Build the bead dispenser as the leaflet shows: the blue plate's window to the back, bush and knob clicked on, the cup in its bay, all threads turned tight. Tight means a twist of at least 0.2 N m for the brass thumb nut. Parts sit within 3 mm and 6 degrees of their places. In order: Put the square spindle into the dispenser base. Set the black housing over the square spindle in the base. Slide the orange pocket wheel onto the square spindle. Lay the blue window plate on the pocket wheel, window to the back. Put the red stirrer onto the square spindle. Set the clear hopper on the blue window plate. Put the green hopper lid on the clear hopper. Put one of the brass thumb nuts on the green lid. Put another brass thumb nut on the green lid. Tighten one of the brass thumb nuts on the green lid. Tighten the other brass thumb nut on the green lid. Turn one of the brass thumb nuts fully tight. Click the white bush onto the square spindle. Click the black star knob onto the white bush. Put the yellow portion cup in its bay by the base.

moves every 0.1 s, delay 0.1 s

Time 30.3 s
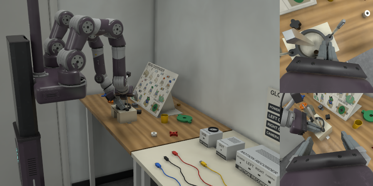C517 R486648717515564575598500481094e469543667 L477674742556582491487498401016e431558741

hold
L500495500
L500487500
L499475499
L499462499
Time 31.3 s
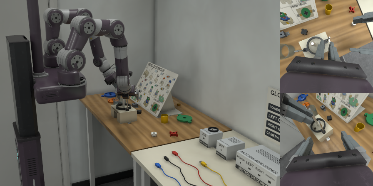C517 R488648721508564576599500490094e470544668 L477646743557582492488498401018e423535737

R507500520500488500500 L494482521500494499500
R505499515500491500500 L490492531500491498500
R503498509500494500500 L487500542500487498500
R501498505501497500500 L484506549500485498500
L484510551501484497500
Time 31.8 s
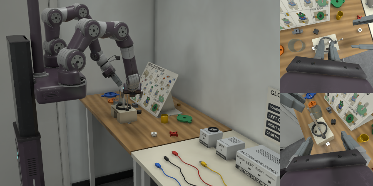C517 R491648730495565576600500506094e475546671 L473640757559580499502498400018e418529742

L484514550502485497500
L484519548502485498500
L484522547502485498500
L484525546502485498500
L484525545502485498500
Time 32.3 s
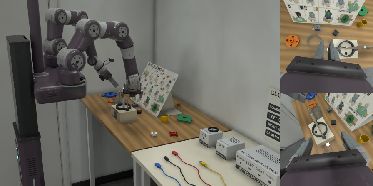C517 R491648730494564577600500507094e475547671 L465650786561577518531498405018e414540754

L484526546502485498500
L484526546502486498500
L484525545503486499500
L484525544503486499500
L484524543503486499500
